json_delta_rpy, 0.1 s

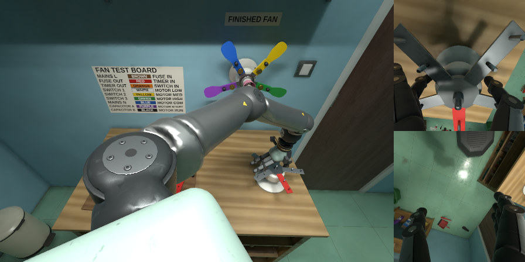R 522 -271 453, 0 0 -100, 0 100 0, 126, tips 0 -75 145, 23 74 147, 0 74 147, -23 74 147. L 650 364 83, 0 1 -100, 92 -38 -1, 99, tips 0 59 145, 23 -103 129, 0 -57 147, -23 -103 129. Base. Head 64 42. Camera 93 75 788, 32 66 -67, 90 -44 0

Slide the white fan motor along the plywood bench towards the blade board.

{}
